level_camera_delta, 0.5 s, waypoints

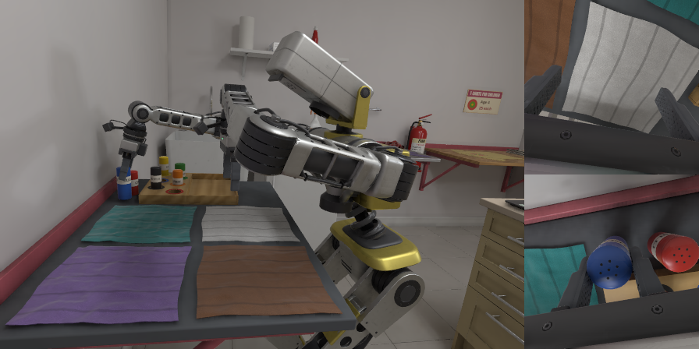R -427 271 956, -25 97 -5, -20 0 98, 42. L -68 214 770, 0 100 0, -27 0 96, 110. Base. Camera 363, 2 25 97, 100 -6 0

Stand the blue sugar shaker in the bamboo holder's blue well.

R502429504500500500494 L500500500
